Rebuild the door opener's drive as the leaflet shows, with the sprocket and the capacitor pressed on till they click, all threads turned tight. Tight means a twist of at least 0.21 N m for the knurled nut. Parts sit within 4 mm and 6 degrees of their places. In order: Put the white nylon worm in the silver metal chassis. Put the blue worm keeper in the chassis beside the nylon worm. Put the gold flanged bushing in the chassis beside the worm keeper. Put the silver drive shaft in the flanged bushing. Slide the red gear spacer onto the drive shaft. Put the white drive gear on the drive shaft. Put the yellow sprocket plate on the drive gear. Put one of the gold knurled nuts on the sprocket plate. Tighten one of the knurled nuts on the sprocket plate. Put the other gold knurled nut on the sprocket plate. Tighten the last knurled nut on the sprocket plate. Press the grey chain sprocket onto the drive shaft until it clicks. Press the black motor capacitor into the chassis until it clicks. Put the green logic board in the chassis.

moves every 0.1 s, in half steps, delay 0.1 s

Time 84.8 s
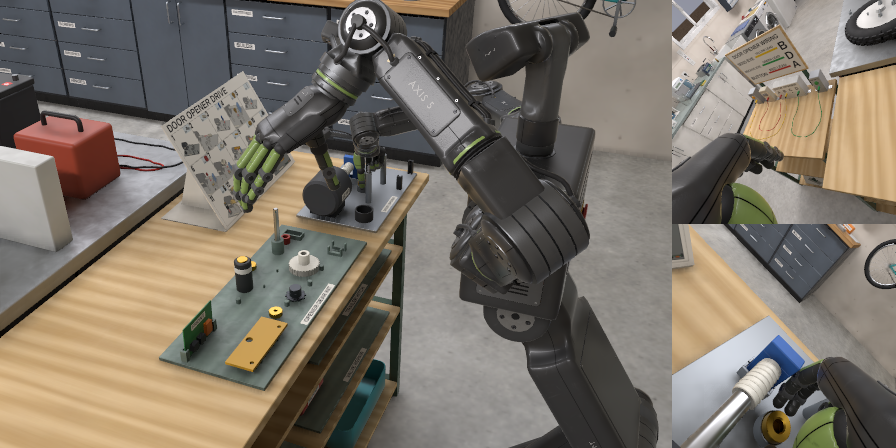C531 R515722684502600500518500598035t515522624i524572625m507572625r490539565l478540559e584655655 L480605453500600500595500530096t515512623i521394624m504394625r487393622l472396602e548597413

R503486499r500501501
R503464499r500501501
R501442498e510476503
R501430498e510472503
R496420491e503474502
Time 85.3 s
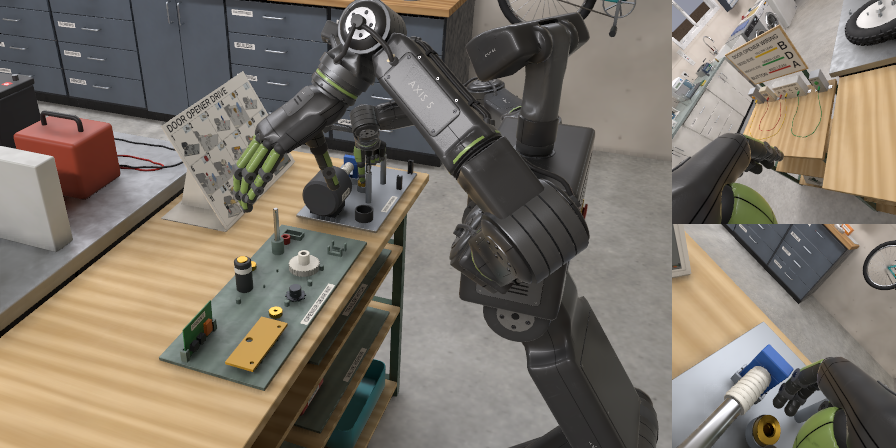C531 R515715684502600500518500598035t515522624i524572625m507572625r490540566l479539560e585652656 L480605453500600500595500530096t515512623i521394624m504394625r487393622l472396602e548597413

R487414479500498500500e495472501
R471420458500496500500
R454436431500492500500
R440450413500490500500
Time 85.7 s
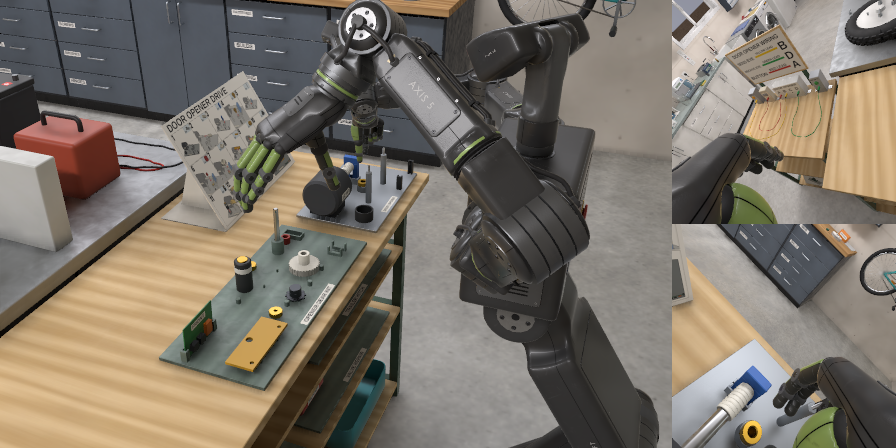C531 R512698679501600500516500599035t515522624i524572625m507572625r490540566l479539560e584647656 L480605453500600500595500530096t515512623i521394624m504394625r487393622l472396602e548597413

R435462406501488498500
R432468402500488500500
R432472402500488500500e421488472
R434476403500488500500e426472468
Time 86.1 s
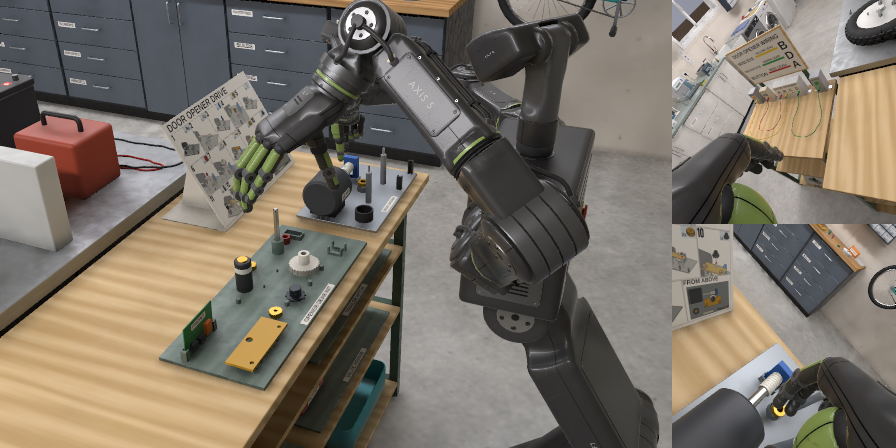C531 R496689657501600501507499600035t515522624i524572625m507572625r490540566l479539560e565644651 L480605453500600500595500530096t515512623i521394624m504394625r487393622l472396602e548597413

R435480401500486500500e426450461
R434484403500488500500e423446453
R434482403499488502500e425454446
R432490402499488502500e426464440
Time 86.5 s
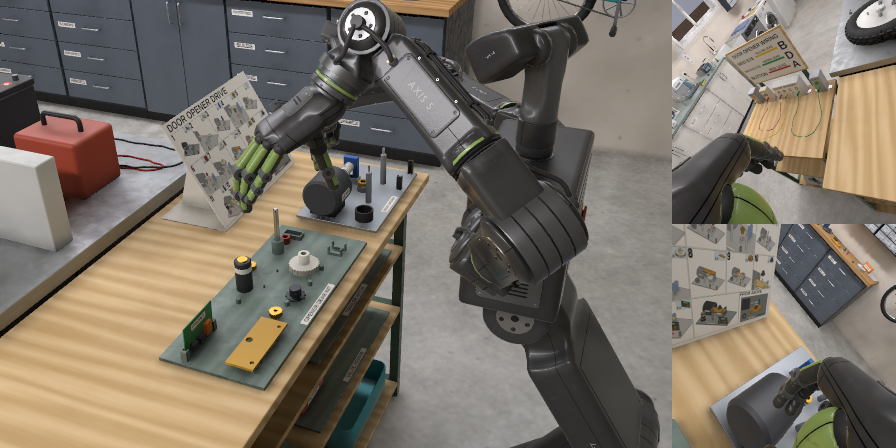C531 R483685639501600501499499600035t515522624i524572625m507572625r490540566l479539560e553636644 L480605453500600500595500530096t515512623i521394624m504394625r487393622l472396602e548597413

R434498403500488500500e427480434
R438502408500488500500e433490433
R449514421500490500500
R460520442499494502500
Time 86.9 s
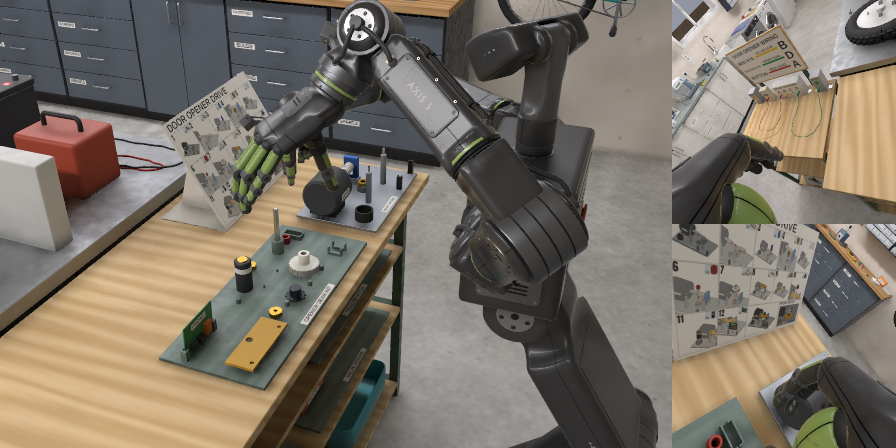C531 R467686616502600501489499599035t515522624i524572625m507572625r490540566l479539560e534632627 L480605452500600500595500530096t515512623i521394624m504394625r487393622l472396602e548597413

R476528465
R490526485
hold
R503500499
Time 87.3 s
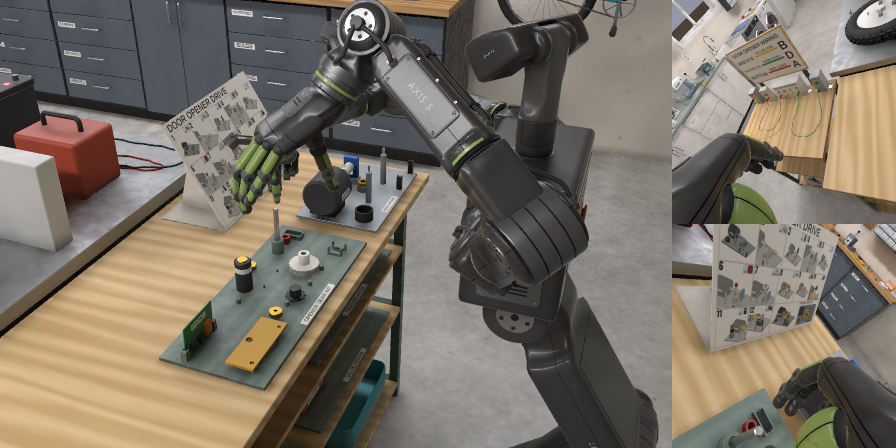C531 R462691609501600501488499599035t515522624i524572625m507572625r490540566l479539560e531635623 L480605452500600500595500530096t515512623i521394624m504394625r487393622l472396602e549597413

hold
hold
R500508500t500504500i500495500m500496500
R497518501
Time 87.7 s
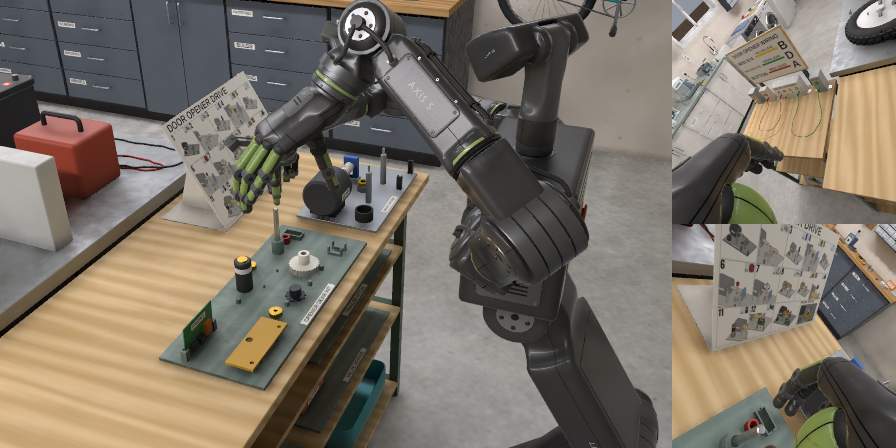C531 R462691609501600501487499599035t515522624i524572625m507572625r490540566l479539560e530635623 L480605452500600500595500530096t515512623i521394624m504394625r487393622l472396602e549597413

R498528503t500504500i500495500m500496500
R500530504499500502500t500503500i500498500m500497500
R502528501t500503500i500497500
R503524499t500501500i500499500
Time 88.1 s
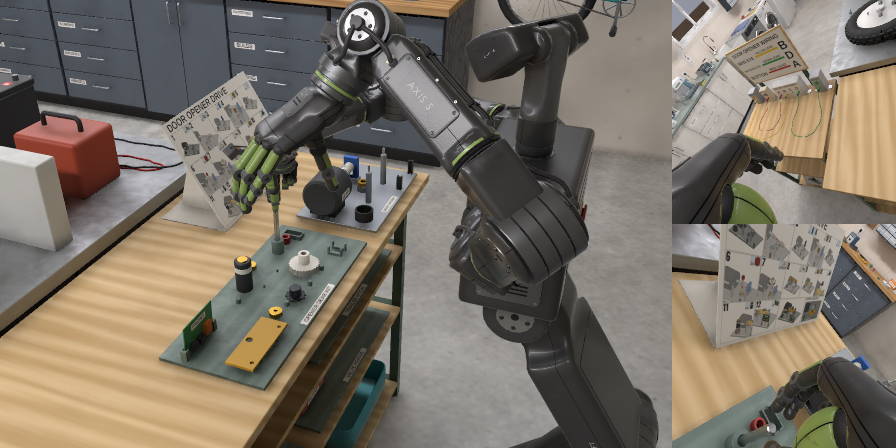C531 R461696609501600501487499599025t515526624i524566626m507567625r490540566l479539560e530638622 L480605452500600500595500530096t515512623i521394624m504394625r487393622l472396602e548597413

R502520501t501505499i499497499m500497499r500500499l500500499
R502514501t500500501i500501500m499500500r500500501l500501500
R503506502m500501500r500500501l500500501
Rt500498501m500501501l500500501
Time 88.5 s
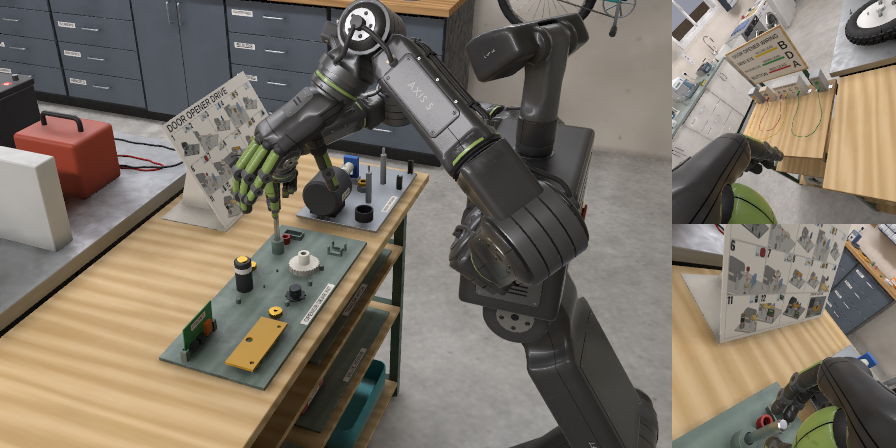C531 R461701609500600501487499599020t515530624i523564625m506565625r490540566l479539559e530641622 L480605452500600500595500530096t515512623i521394624m504394625r487393622l472396602e549597413

hold
Rr500500499
Rl500500499
hold
hold
R503498502
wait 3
Rt500506500i500495500m500495500
hold
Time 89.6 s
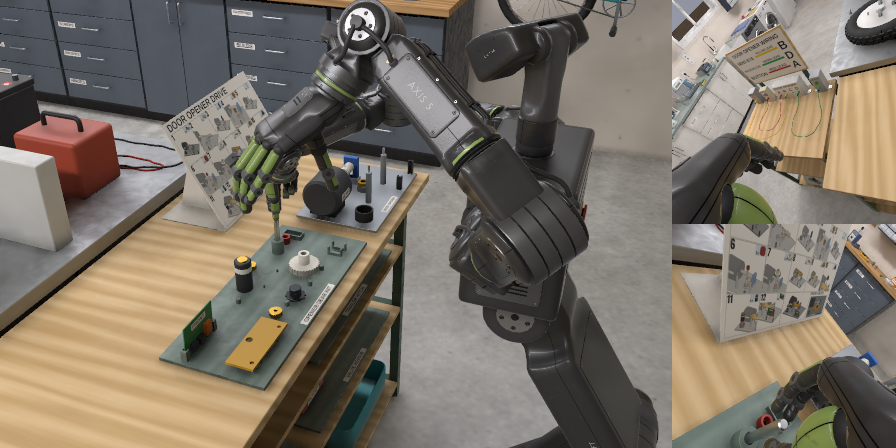C531 R461701609500600501487499599023t515528625i524565625m506566625r490540566l478539559e530641622 L480605452500600500595500530096t515512623i521394624m504394625r487393622l472396602e548597413

Rt500506500i500494500m500494500
Rt500506500i500494500m500494500
Rt500506500i500494500m500494500
Rt500506500i500494500m500494500
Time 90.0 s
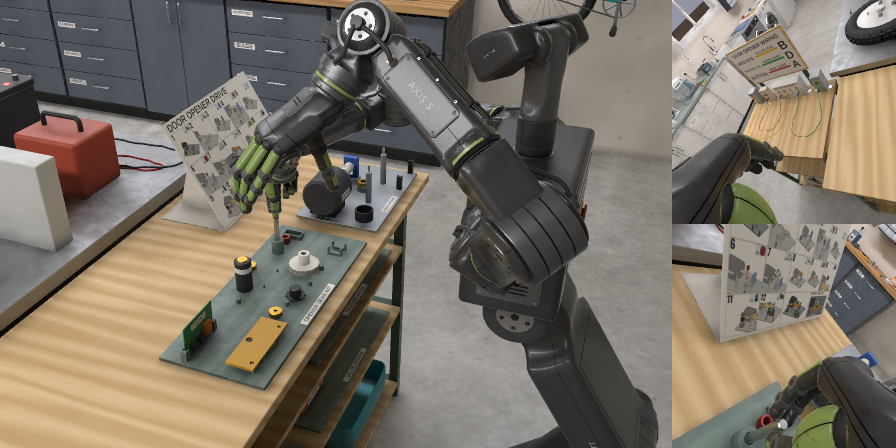C531 R461702609500600501487499599009t515535625i524558626m506559626r490540566l478539559e530641622 L480605452500600500595500530096t515512623i521394624m504394625r487393622l472396602e548597413

Rt500501499m500499499
Rt500510496i499496498m500496497
Rt501517494i498494497m499493496r500500497l501500497
Rt502519493i498494497m499491496
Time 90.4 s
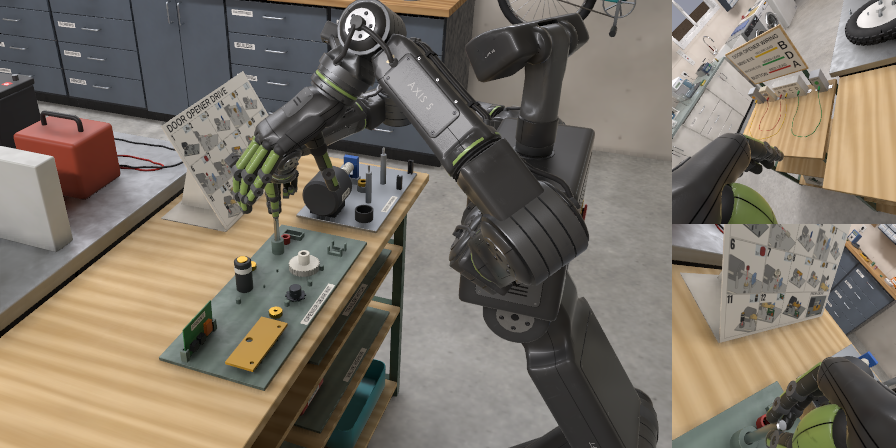C531 R461702609500600501487499599004t515537625i524554626m507556625r490540566l478539559e530641622 L480605452500600500595500530096t515512623i521394624m504394625r487393622l472396602e548597413

Rt501515495i498494498m499493497r500500497
Rm500492497r500500497l501501498
Rt501513495l501501498
Rr500500497l500500498
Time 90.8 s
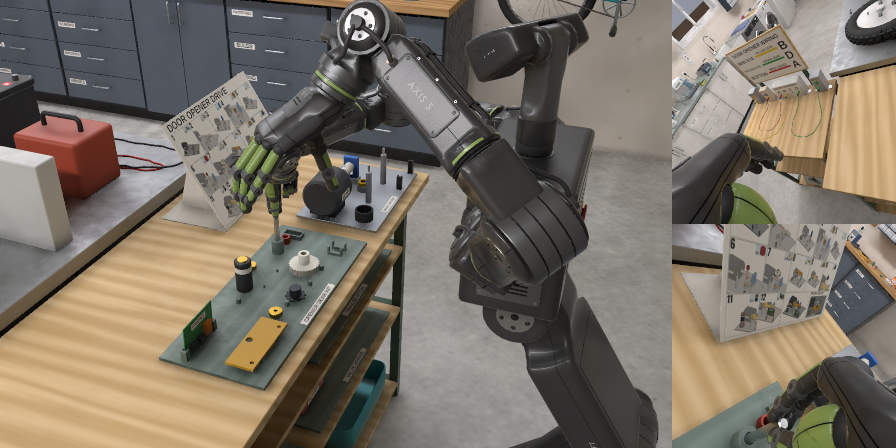C531 R461702609500600501487499599002t515539624i524555626m506557626r490540562l479540556e530641622 L480605452500600500595500530096t515512623i521394624m504394625r487393622l472396602e548597413

Rr500500497l500500498
R502486501
R502464501r500501498l500501498e501476498
R504440500e503462499
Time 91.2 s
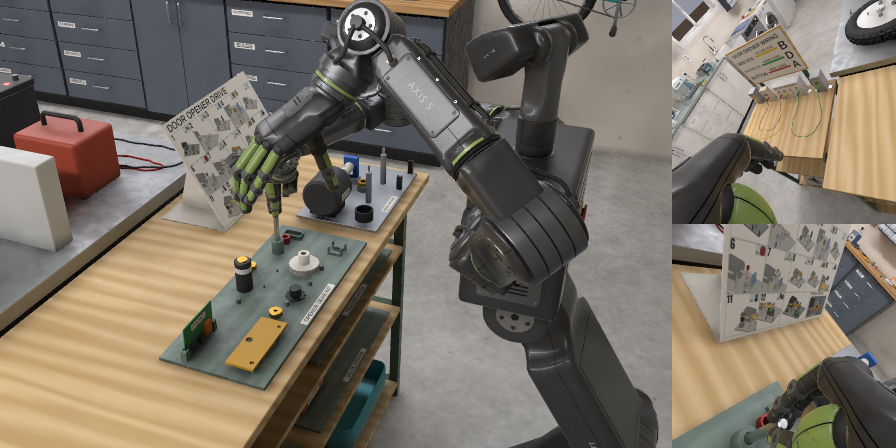C531 R461701609500600501487499599002t516538624i524555626m506556626r490540559l479540553e530641622 L480605453500600500595500530096t515512623i521394624m504394625r487393622l472396602e549597413

R506420501t500514495i499493497m500492496
R520410514t500516494m499491495r499501499l500501499
R544408533t501518494i498492497m499490495e540444535
R568420554t501519493r500501499e563430551
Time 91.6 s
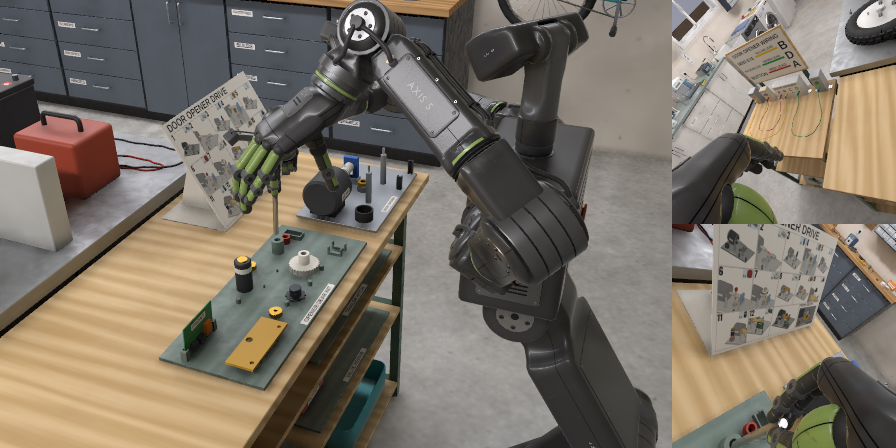C531 R464683611500600501487499599002t516539624i524554625m506556625r490541557l478541552e534629626 L480605452500600500595500530096t515512623i521394624m504394625r487393622l472396602e549597413

R584438570t501518493i497492497r500502499e581432559
R589456582499500497500e588460563
R587468588e592482564
R583480591e595498560
